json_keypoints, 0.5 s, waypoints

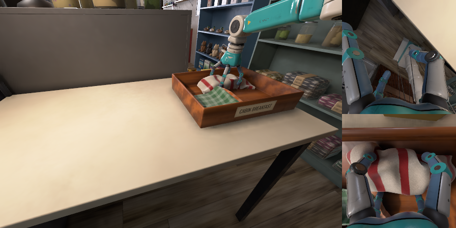R 546 -587 52, 13 -3 -99, -87 -49 -9, 114, tips 0 -64 123, 64 0 123, 0 63 123, -64 0 124. L 323 364 160, 1 -1 -100, 95 -32 1, 58, tips 0 35 123, 97 0 108, 0 -36 123, -96 0 108. Base. Head -31 35. Camera 151 -46 289, 69 -43 -58, -52 -85 0
{"right": {"points": [530.5, -582.4, 170.8, 603.7, -553.6, 58.1, 487.6, -619.6, 45.6], "thumb": [0.0, -64.0, 123.2], "index": [63.8, 0.0, 123.0], "middle": [0.0, 63.5, 123.2], "ring": [-63.5, 0.0, 123.5]}, "left": {"points": [322.6, 366.1, 279.7, 360.5, 351.9, 160.1, 286.3, 376.9, 159.3], "thumb": [0.0, 35.5, 122.7], "index": [96.5, 0.0, 108.3], "middle": [0.0, -36.2, 123.0], "ring": [-96.5, 0.0, 108.3]}, "base": [0.0, 0.0, 0.000], "head": [-0.549, 0.618]}

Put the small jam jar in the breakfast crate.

{"right": {"points": [522.4, -579.9, 251.6, 595.9, -550.9, 139.0, 479.3, -617.2, 126.4], "thumb": [0.0, -64.7, 122.9]}, "left": {"points": [322.5, 366.1, 279.7, 360.7, 351.8, 160.2, 285.9, 377.1, 159.3], "thumb": [0.0, 35.2, 123.2], "index": [95.7, 0.0, 108.7], "middle": [0.0, -35.9, 123.0], "ring": [-95.6, 0.0, 108.8]}, "base": [0.0, 0.0, 0.001]}
